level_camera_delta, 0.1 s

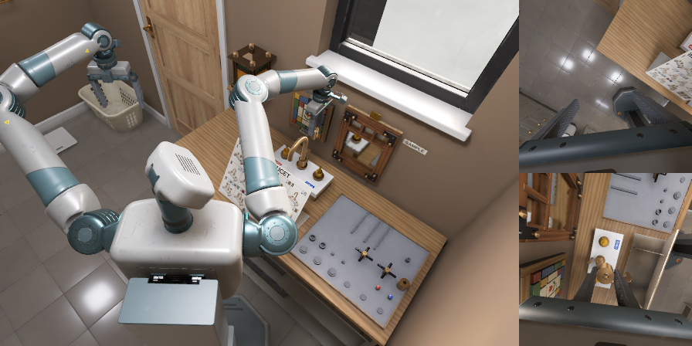R 251 925 985, 0 100 0, -62 0 -79, 38. L -492 765 942, 0 100 0, 100 0 -2, 128. Base. Camera 1279, 2 78 63, 100 -2 0

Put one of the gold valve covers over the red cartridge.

R463500545501439500490 L500500500500500500500 B500500500
